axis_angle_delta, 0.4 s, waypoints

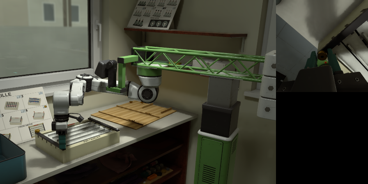R 506 493 96, 0 1 -100, 70 -72 -1, 31. Base. Camera -445 1355 678, 51 -82 -25, -84 -54 3

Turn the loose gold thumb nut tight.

position: 0.1 0.0 0.0; rotation: 0.00 0.00 1.00 52.8
base: 0.0 0.0 0.0
